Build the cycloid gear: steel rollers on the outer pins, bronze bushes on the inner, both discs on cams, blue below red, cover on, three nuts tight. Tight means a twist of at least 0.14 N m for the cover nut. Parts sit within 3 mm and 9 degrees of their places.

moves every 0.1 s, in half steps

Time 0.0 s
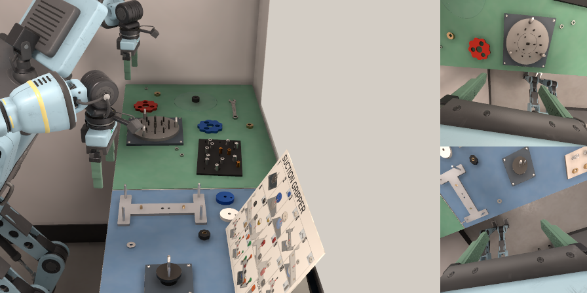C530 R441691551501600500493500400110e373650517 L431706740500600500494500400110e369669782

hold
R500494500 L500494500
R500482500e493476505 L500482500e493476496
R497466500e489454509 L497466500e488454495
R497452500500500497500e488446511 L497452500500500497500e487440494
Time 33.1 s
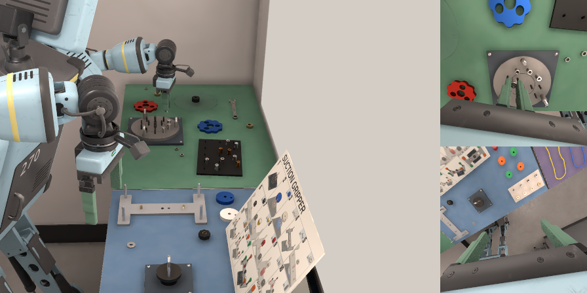C530 R454664483501600500477500403110e379617467 L461740738500600499482499402012e385698730

L487534520501512502500
L497524507
hold
hold
hold
hold
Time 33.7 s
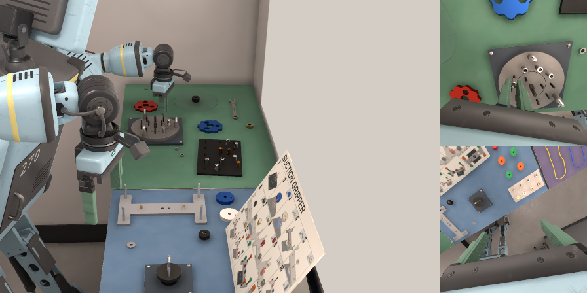C530 R454664483501600500477500403110e379617467 L460745741500600500477500403012e384699729

L500510500
L501518497
L501522497
L500522500
L500522500
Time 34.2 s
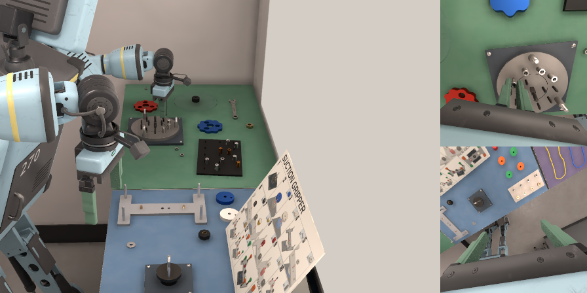C530 R454664483501600500477500403110e379617467 L460749740499600500477500403012e384699729

L502518499
L502510499
hold
hold
L502502499500502500514
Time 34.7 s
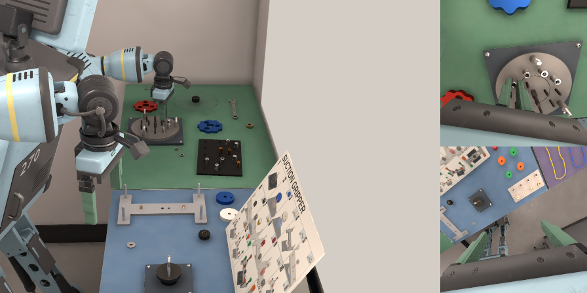C530 R454664483501600500477500403110e379617467 L460751740500600500477500403012e384700729

L502502499500502500506
L500502500
hold
hold
hold
hold
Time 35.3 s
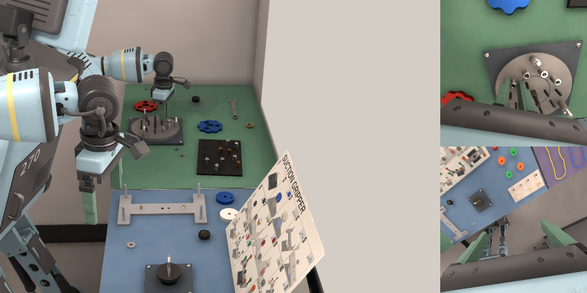C530 R454664483501600500477500403110e379617467 L460752740500600500476500403017e384700729

L500478500
L503458498500500500503
L521448489e520480509
L542448477e539468513
L564468466500500500500
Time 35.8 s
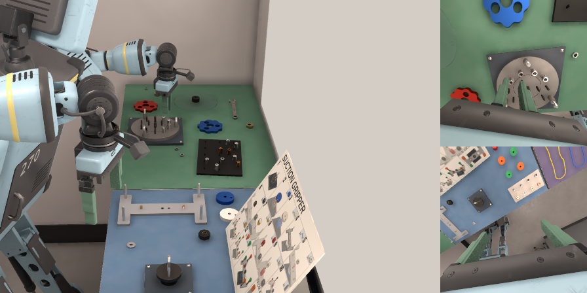C530 R454664483501600500477500403110e379617467 L463743739500600500476500403020e388696730

L578490459
L585500454
L585500451
L585500451499500498500
L586500453
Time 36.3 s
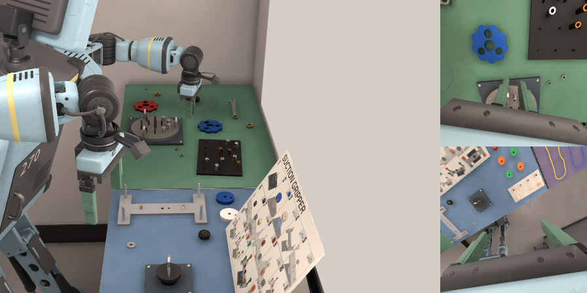C530 R454664483501600500477500403110e379617467 L487740725499600500476500403020e410681731

L586500453
L586502453e601418458
Re500502500 L586502453e599442447
Re500498500 L585504454e593464442
L574520459e580484443
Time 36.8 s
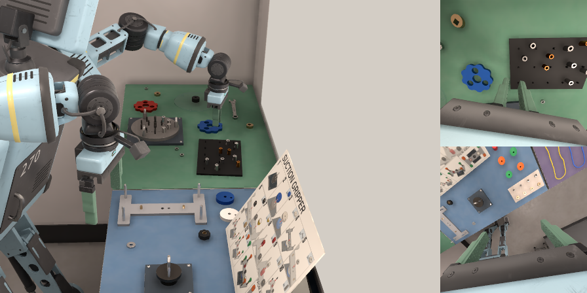C530 R454664483501600500477500403110e379617467 L511740713500600500477500403020e438662719

L557542467
L533546481
L512536492
L502518499
hold
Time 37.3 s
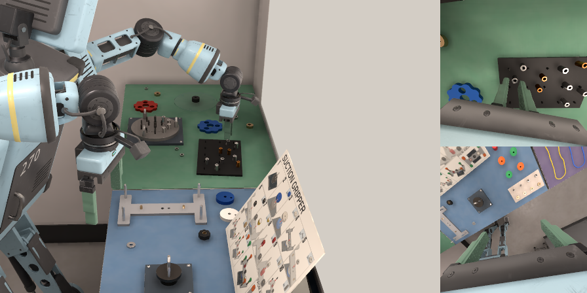C530 R454664483501600500477500403110e379616467 L519749708500600500477500403020e448664711

hold
hold
hold
hold
L499500503
hold
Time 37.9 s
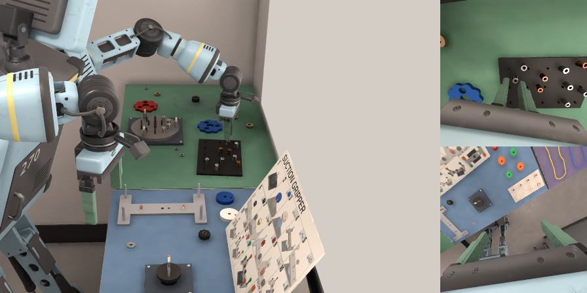C530 R454664483501600500477500403110e379616467 L519749708500600500476500403020e448664711

hold
hold
L498512497
L498522494
L499522496
L499518498
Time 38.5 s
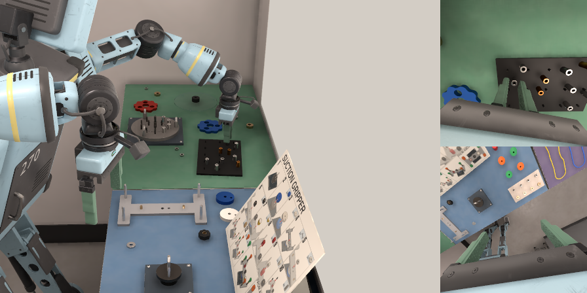C530 R454664483501600500477500403110e379616467 L519753707500600500477500403020e449665711

L500512500
hold
hold
L499500498500500500479
hold
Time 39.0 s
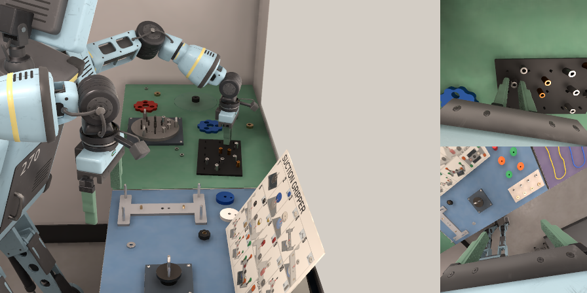C530 R454664483501600500477500403110e379616467 L519754707500600500477500403014e449665710

hold
hold
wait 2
L500474500
L498448501
L482428509
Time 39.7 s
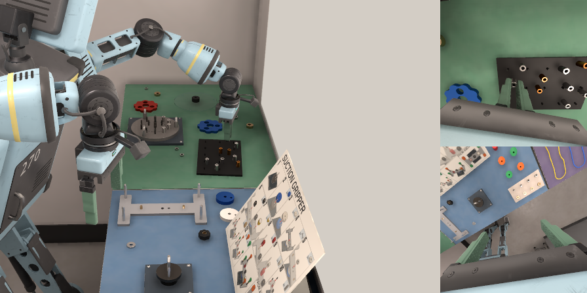C530 R454664483501600500477500403110e379616467 L519748707501600500476500403012e448663712

L459426522
L433448536
L414478547
L404496551
L403500549
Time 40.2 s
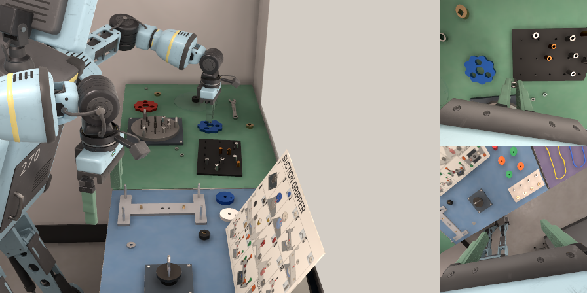C530 R454664483501600500477500403110e379616467 L500737717501600500476500403012e424667727

L403502549
L404500551e400608515
L402500552e408588502
L401500553e413570495
L402500552e415552491
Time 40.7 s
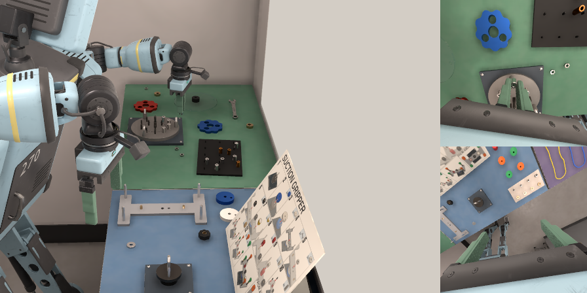C530 R454664483501600500477500403110e379617467 L473737731501600499476500403012e397694731

L404502551e415530491
L410512549e422514491
L423522543e426494493
L451532527e452490496
L477536513501500502500
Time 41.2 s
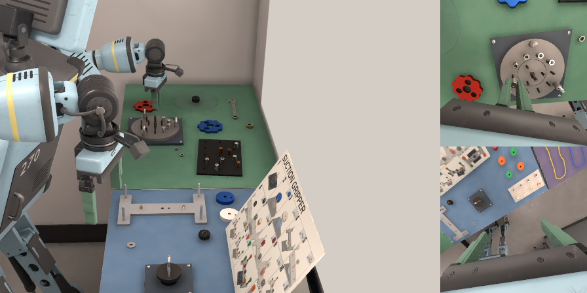C530 R454664483501600500477500403110e379617467 L452742742500600500476500403012e377698729

L495524503
hold
hold
hold
L500508500
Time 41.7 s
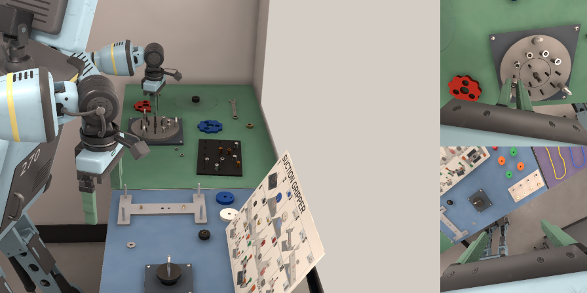C530 R454664483501600500477500403110e379617467 L452745742500600500476500403012e376698728

L500518500
L500524500
L500522500
L500522500
L500518500
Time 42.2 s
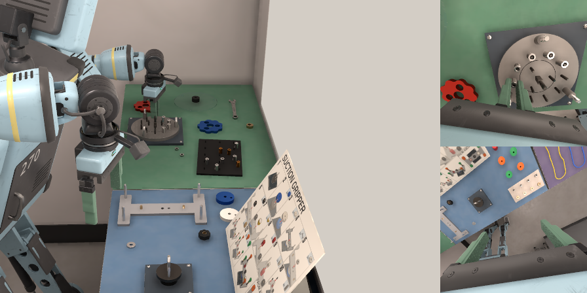C530 R454664483501600500477500403110e379617467 L452751742500600500476500403012e376699728

L500510500
hold
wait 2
L500504500500500500514
L500504500500500500506
hold
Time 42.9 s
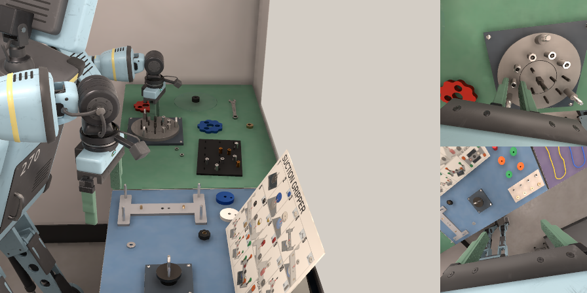C530 R454665483501600500477500403110e379617467 L451752742500600500476500403022e376700728

hold
hold
hold
L500478500
L502454499500500500503
L506434494
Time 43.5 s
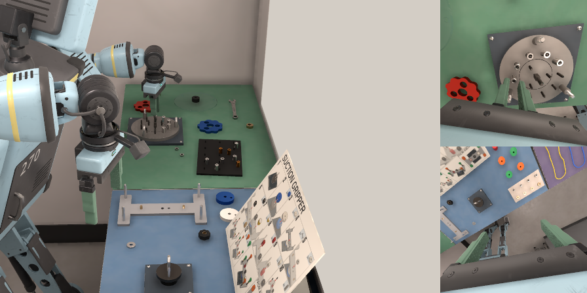C530 R454664483501600500477500403110e379617467 L452745742500600500476500403021e376699728

L512428482
L529446460500502500500
L546474439500504500500
L556492425498506501500
L559498418498506501500e558472512
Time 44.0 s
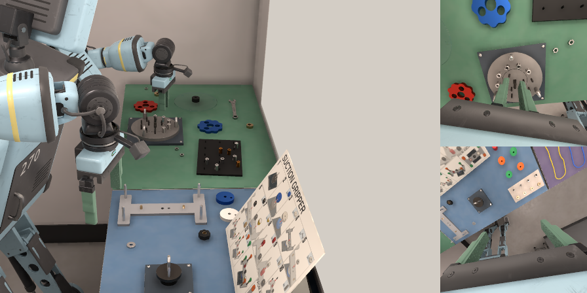C530 R454664483501600500477500403110e379617467 L463735727500600500473500404021e385695730

L560500416500506500500e563462512
L561502417499506498500
L559502418499506498500
L559500418497506499500
L561500417497506499500
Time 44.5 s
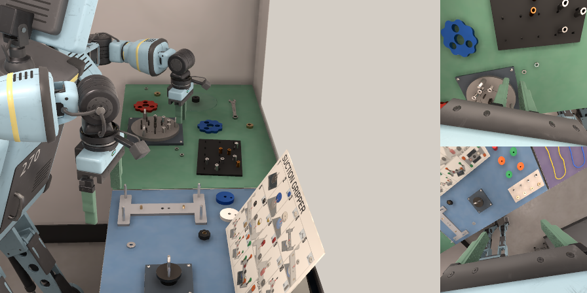C530 R454664483501600500477500403110e379617467 L479735705500600500468500405021e405683732

L561500417500506500500
L561500417500506500500
L561502417499508498500
L560508420497508499500
L557516422497506499500e587458450
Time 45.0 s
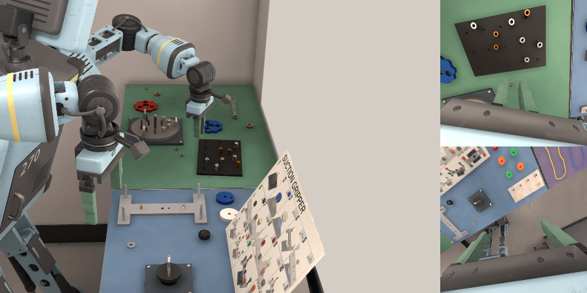C530 R454664483501600500477500403110e379617467 L496736682499600500462500408021e430664724

Re500506500 L545540437499504498500e572480453
Re500500500 L532562458e556498461
L519554478499502498500e532506476
L506540494e515510490
L500520500e503504498
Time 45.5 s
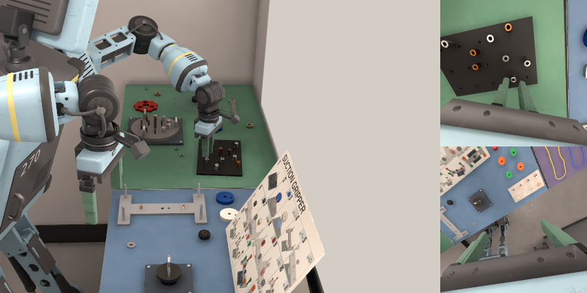C530 R454664483501600500477500403110e379617467 L502748674500600500460500408021e444663715

hold
hold
hold
L499512503
L498524504
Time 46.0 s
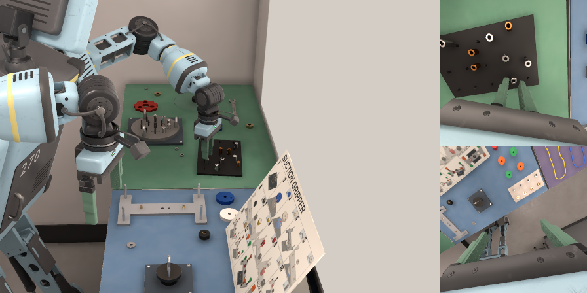C530 R454664483501600500477500403110e379617467 L501751675500600500460500408021e444663715

L498526501
L500520500
L500512500
hold
hold
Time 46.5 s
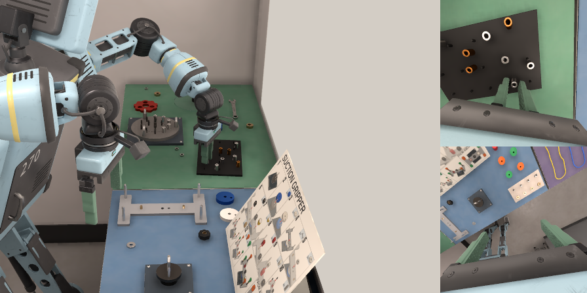C530 R454664483501600500477500403110e379617467 L501754675500600500460500408021e445664714

L500500500498500501479
hold
L500500500500500500500
hold
hold
hold
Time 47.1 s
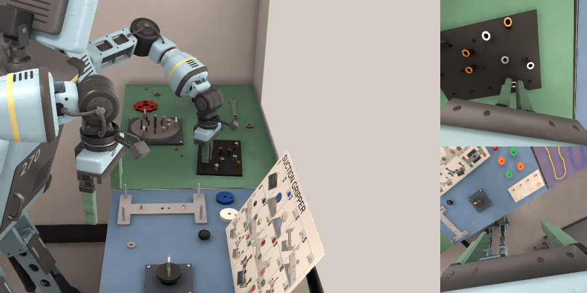C530 R454664483501600500477500403110e379617467 L501754675500600500460500408012e445664714

L498478501
L496452505
L490428514500502500500
L477418527500504500500
L460428545500508500500
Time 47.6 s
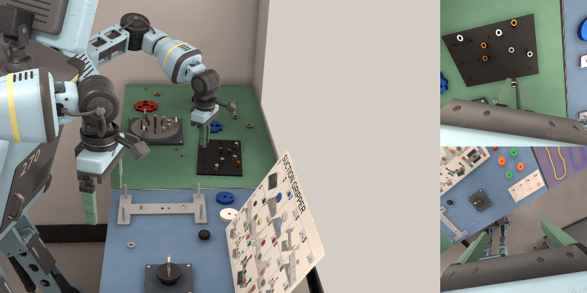C530 R454664483501600500477500403110e379617467 L497738679500600500458500409012e437662719

L445448562500510500500
L435472573501510502500
L433490577501512502500
L433498580501512502500e404578529
L431500581503512501500e404576517
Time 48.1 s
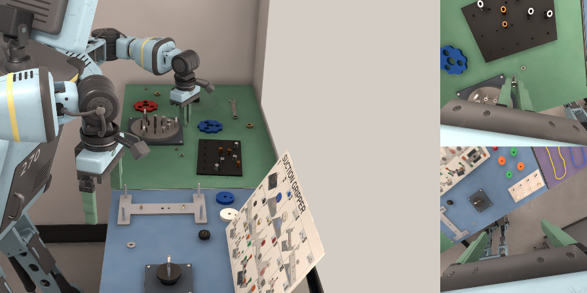C530 R454664483501600500477500403110e379617467 L480732699501600499448499415012e412678731

L429502582503512501500e409570507
L430502579501512502500e413564499
L430500579501512502500e419552493
L430502579501512502500e421530492
L431502581501512502500e419510493
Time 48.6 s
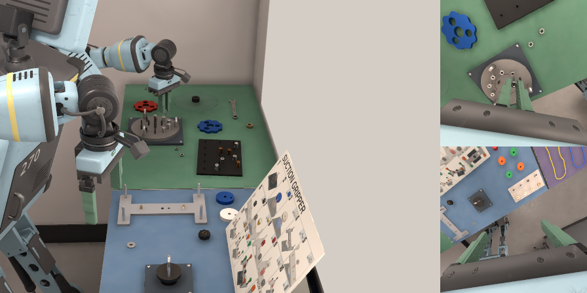C530 R454664483501600500477500403110e379617467 L460733721500600499438499421012e388694731

L431500581503512501500e426492493
L432502578503512501500e431494490
L437510572501510502500e442500488
L455532551501508502500
L475552531
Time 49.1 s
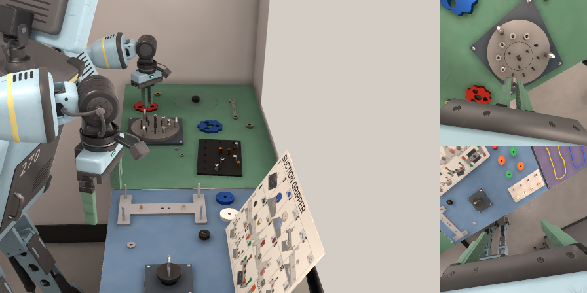C530 R454664483501600500477500403110e379617467 L445738738500600499431500427012e370694728

L490552514
L498540504
L500522500
hold
hold
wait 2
